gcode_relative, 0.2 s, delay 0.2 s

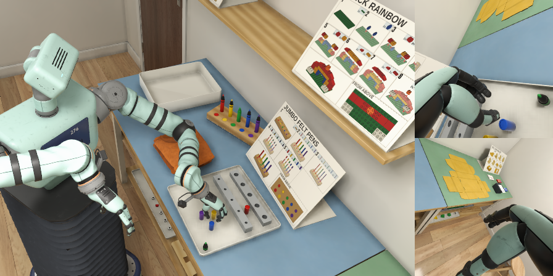R 478 -145 1187, 0 0 -100, 100 0 0, 81, tips 13 -10 103, 18 89 104, 3 90 105. L 554 205 890, 0 1 -100, -91 -41 0, 23, tips 12 -22 105, 18 -57 105, 3 -57 105. Base. Camera 1005 -553 2064, -41 62 -67, 81 58 5

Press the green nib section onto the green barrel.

T1 G91 G1 X0.1 Y-0.4 Z-0.1
T2 G91 G1 X4.7 Y-17.1 Z-20.6 A0.1 B0.0 C-0.4 S23.3
